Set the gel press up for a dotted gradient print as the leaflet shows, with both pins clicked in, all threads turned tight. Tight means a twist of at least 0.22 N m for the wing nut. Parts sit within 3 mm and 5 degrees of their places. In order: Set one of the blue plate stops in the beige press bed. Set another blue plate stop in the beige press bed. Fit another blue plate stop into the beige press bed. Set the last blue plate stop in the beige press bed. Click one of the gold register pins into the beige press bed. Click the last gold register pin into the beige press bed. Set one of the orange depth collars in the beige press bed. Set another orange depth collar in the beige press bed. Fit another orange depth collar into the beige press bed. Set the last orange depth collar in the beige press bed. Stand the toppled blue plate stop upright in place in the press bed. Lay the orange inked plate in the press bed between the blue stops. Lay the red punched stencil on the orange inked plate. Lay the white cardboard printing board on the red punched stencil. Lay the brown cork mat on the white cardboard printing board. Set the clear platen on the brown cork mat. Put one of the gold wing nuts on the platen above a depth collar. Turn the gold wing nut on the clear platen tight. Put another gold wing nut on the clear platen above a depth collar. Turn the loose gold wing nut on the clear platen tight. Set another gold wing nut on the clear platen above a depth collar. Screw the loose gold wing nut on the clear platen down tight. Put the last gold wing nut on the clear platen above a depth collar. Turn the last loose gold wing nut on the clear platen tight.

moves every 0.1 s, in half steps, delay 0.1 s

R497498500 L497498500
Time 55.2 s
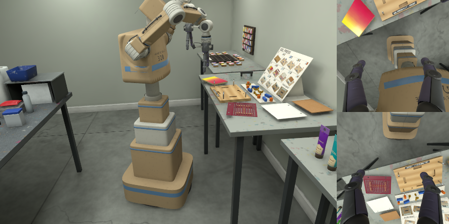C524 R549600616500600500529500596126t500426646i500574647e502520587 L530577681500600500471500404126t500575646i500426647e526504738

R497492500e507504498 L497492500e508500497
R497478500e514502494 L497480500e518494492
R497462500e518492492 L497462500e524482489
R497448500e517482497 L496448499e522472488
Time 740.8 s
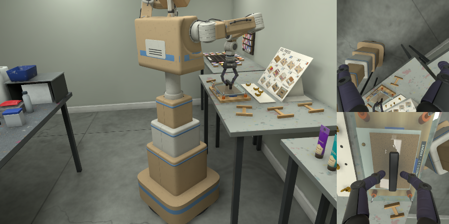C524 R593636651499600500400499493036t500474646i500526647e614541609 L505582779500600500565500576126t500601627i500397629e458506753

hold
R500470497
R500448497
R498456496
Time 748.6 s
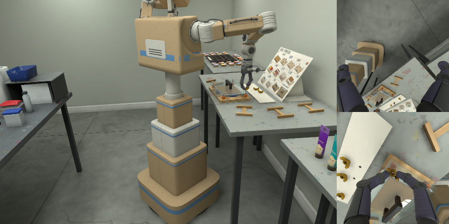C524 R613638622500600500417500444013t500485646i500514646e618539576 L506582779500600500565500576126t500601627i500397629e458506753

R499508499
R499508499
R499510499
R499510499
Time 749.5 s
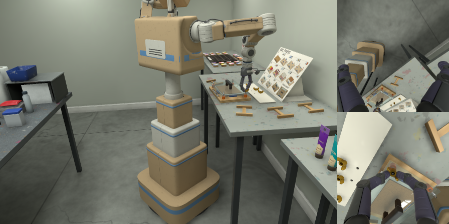C524 R612641622500600500417500444011t500486645i500514646e618541577 L506582779500600500565500576126t500601627i500397629e458506753

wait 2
R500496497500546500500t500503499i500494498
R501496499500594500500
R501498499500616500500
R500498497500616500500t500504498i500493497e500508497
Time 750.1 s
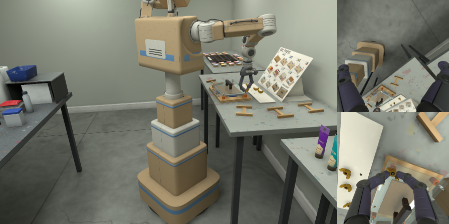C524 R613641622500600500404500472012t500486646i500514646e618542577 L506582779500600500565500576126t500601627i500397629e458506753

R499496499500618500500t500505498i500491497
R499496499500618500500t500507497i500490496
R498498496500618500500i500490496e500506497
R498498496500620500500t500509497i500489496
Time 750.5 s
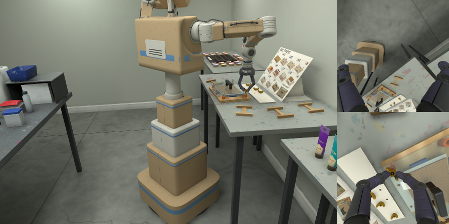C524 R613641622500600500414500552011t500485646i500513646e618544576 L506582779500600500565500576126t500601627i500397629e458506753

R497496497500618500500t500510496i500487495
R496496496500618500500i500486495
R494496497500618500500i500487495e501506501 Le507500498
R494496497500618500500
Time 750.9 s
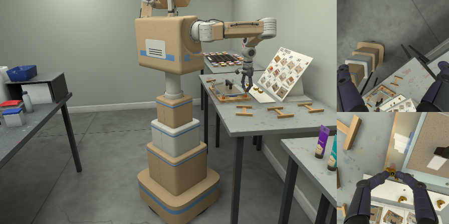C524 R614641621501600500481500598011t500485646i500513646e618546574 L506582779500600500565500576126t500601627i500397629e458506753

R493496499500618500500
R493496499500612500500
R494496500501572501500
hold
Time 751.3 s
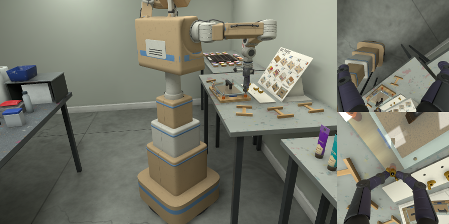C524 R614641621501600499559500581011t500486645i500513646e618548574 L506582779500600500565500576126t500601627i500397629e458506753

hold
R494496503500500500500
hold
hold
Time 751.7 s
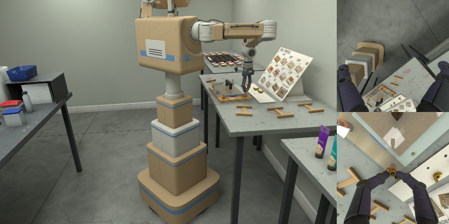C524 R614641620500600500570500572011t500486645i500513646e618548573 L506582779500600500565500576126t500601627i500397629e458506753

R497496500500500500500
hold
hold
hold
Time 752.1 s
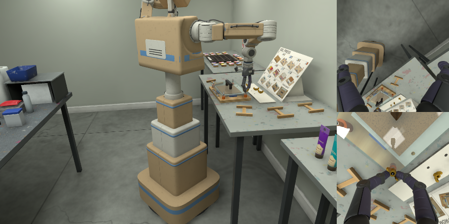C524 R614641620500600499570500571011t500486645i500513646e618548574 L506582779500600500565500576126t500601627i500397629e458506753

R499498499500500500500
hold
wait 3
Rt500505498i500494498
Rt500499500i500501500
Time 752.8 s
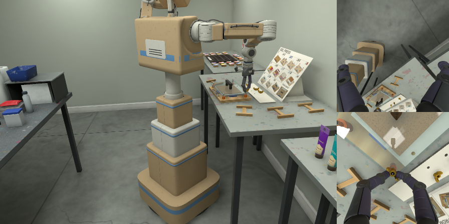C524 R614641620500600499570500571013t500485646i500514646e618548574 L506582779500600500565500576126t500601627i500397629e458506753

Rt500497500i500502500
Rt500496500i500503500
hold
Rt500499500i500502500
Ri500502500
Ri500502500
R496482502500488500500t500499500
R493460505500470500500e500470506
R493458505501444501500e500458506
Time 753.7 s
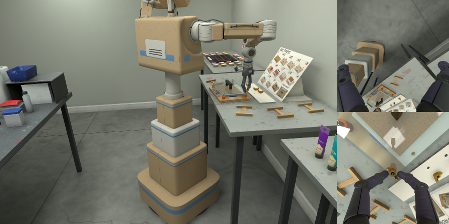C524 R613641621500600499568500573019t500482646i500518646e618548574 L506582779500600500565500576126t500601627i500397629e458506753

R494476500500418500500
R499492499500402500500
R499496499500394500500
R500498497500396500500
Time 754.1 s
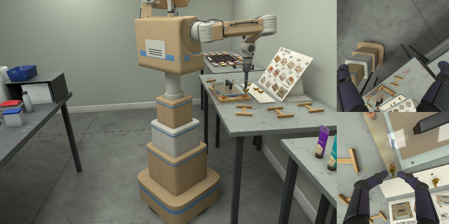C524 R613635621501600500522500598021t500481646i500518646e618542574 L505582779500600500565500576126t500601627i500397629e458506753

R499498499500394500500e499494510
R499498499500394500500
R499498499500396500500
R497498497500394500500e499492510
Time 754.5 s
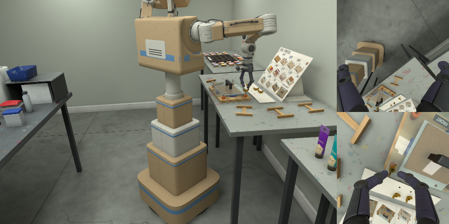C524 R613635621500600500450500586021t500481646i500518646e618541574 L506582779500600500565500576126t500601627i500397629e458506753

R499498499499396499500
R499498499500396500500
R499498499500394500500
R499496499500394500500
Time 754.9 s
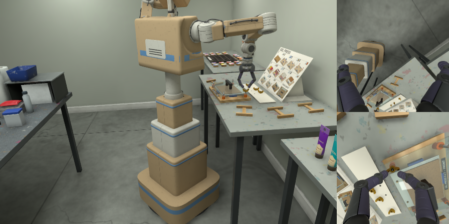C524 R613635621500600500404500529021t500481646i500518646e618540575 L506582779500600500565500576126t500601627i500397629e458506753

R499496499500394500500
R499512499500410500500
R500532497500434500500
R498534496500490500500
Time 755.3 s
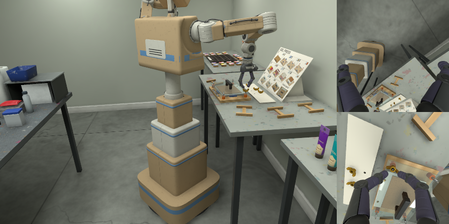C524 R613636621500600500409500459021t500481646i500518646e618540575 L505582779500600500565500576126t500601627i500397629e458506753

R499518499501558499500
R497504500501602499500
R497498500500618500500e501506501
R499498499500618500500
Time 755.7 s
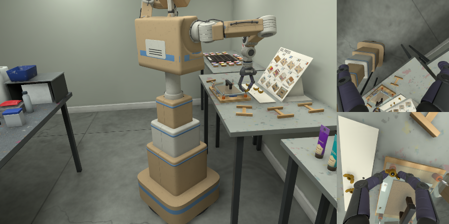C524 R613641621500600500401500484022t500481646i500519647e618544575 L506582779500600500565500576126t500601627i500397629e458506753

R500498500500620500500
R499498499500618500500
R499496499500618500500t500500501e502500504
R499496499501620499500
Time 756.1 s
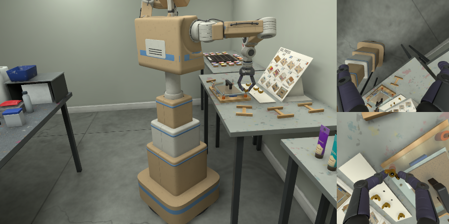C524 R613641621500600500422500562022t500480646i500519647e618545575 L506582779500600500565500576126t500601627i500397629e458505753

R499498499501618499500
R497498497500618500500t500501500e501506501
R497498497500618500500
R497498497500618500500t500502499
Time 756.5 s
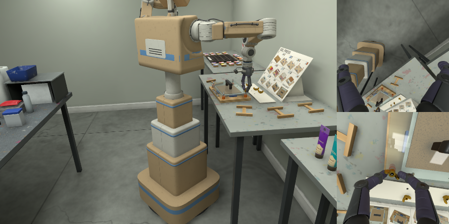C524 R613641621501600500494500600022t500480647i500519647e618546575 L506582779500600500565500576126t500601627i500397629e458505753

R497496500500618500500
R497484500500578500500
R497464500500518500500e500480500
R497462500501456499500e500474497
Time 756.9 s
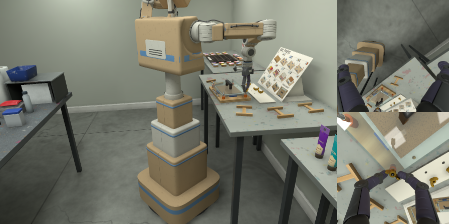C524 R613640621500600499563500577022t500481646i500519647e618547574 L506582779500600500565500576126t500601627i500397629e458506753

R497476500500412500500e501480501
R499492499499388501500t500499500e502492504
R501498499500382500500t500499500e500490506
R500500497500382500500
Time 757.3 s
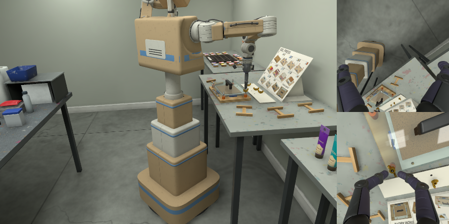C524 R613635621500600500518500598021t500482646i500519647e618543574 L505582779500600500565500576126t500601627i500397629e458506753

R499496499500382500500
R499496499500380500500
R499498499500380500500
R497498497500382500500e499490510
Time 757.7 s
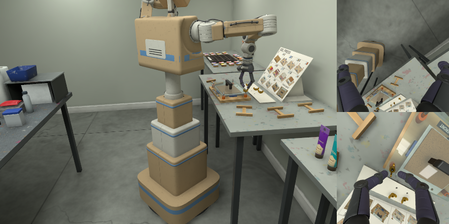C524 R613635621500600500439500579021t500481646i500519647e618542574 L506582779500600500565500576126t500601627i500397629e458505753

R499498499499384499500
R499496499500382500500
R499498499500380500500
R499498499500382500500
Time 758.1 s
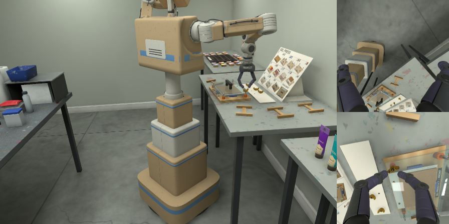C524 R613635621500600500400500507021t500481646i500519647e618540575 L505582779500600500565500576126t500601627i500397629e458506753

R499498499500380500500
R499510499500402500500
R499532499500432500500
R497534497500490500500
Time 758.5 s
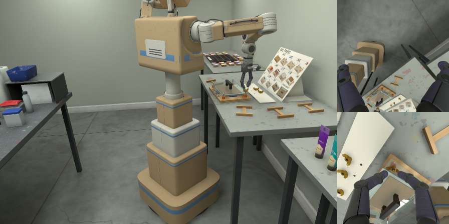C524 R613636621500600500425500434021t500481646i500519646e618540575 L505582779500600500565500576126t500601627i500397629e458506753

R503530497500556497500i500501503
R506524500503598497500i500504506
R507524498503614497500i500505507e501518501 Le501500499
R507522498500618497500i500506508
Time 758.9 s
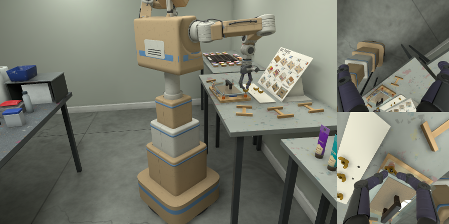C524 R612638621499600499412499452018t500481646i500515641e618542575 L505582779500600500565500576126t500601627i500397629e459506753

R506522497500618497500i500507509
R505522494500618497500i500508510e503520503
R504522490500616497500i500510511e500512506 Le499502501
R502524489497616497500i500513511e500510506
